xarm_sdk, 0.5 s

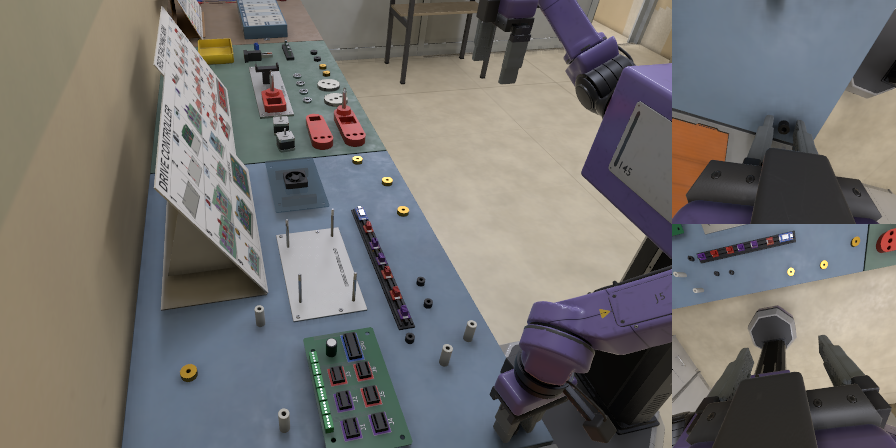R 381 -187 359, 0 0 -100, 0 -100 0, 94. L 500 286 14, 0 -1 -100, -99 -17 0, 30. Base. Camera 855 584 696, -19 -75 -64, -97 22 3
right.set_servo_cartesian([381.0, -187.1, 358.8, -179.9, -0.1, 0.1])
right.set_gripper_position(850)
left.set_servo_cartesian([500.3, 285.9, 14.4, 179.9, -0.3, -80.4])
left.set_gripper_position(273)
base.move(0.0, 0.0, 0.0)

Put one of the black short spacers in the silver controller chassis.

right.set_servo_cartesian([381.1, -187.0, 358.8, -179.9, -0.1, 0.1])
left.set_servo_cartesian([500.0, 285.1, 18.2, 180.0, -0.3, -80.5])
left.set_gripper_position(2)
